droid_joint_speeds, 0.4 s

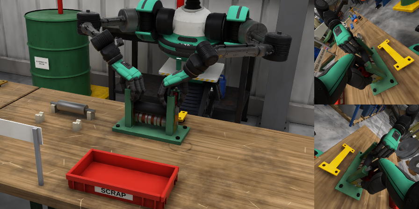R joints 100 40 -90 83 120 -66 -52, 541 -78 125, 0 1 -100, 2 100 1, 25, tips 15 28 124, 21 68 126, 5 69 125, -13 66 122, -28 64 109. L joints 98 39 -87 81 118 -70 -53, 542 80 127, 0 0 -100, 1 100 0, 25, tips 15 -28 124, 20 -68 125, 4 -68 125, -12 -66 121, -28 -66 109. Torso joints 235. Base. Camera 1677 408 637, -87 -30 -40, -34 94 3

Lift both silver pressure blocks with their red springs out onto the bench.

[0.05, 0.01, 0.04, 0.01, 0.01, -0.06, 0.04, 0.89, 0.000, 0.000, 0.000, 0.000, 0.000, 0.000, 0.000, 0.000, 0.000, 0.000, 0.000, 0.000, 0.000, 0.000, 0.000, 0.05, 0.00, 0.04, 0.01, 0.01, -0.06, 0.05, 0.89, 0.000, 0.000, 0.000, 0.000, 0.000, 0.000, 0.000, 0.000, 0.000, 0.000, 0.000, 0.000, 0.000, 0.000, 0.000, 0.000, 0.000, 0.000, 0.000]
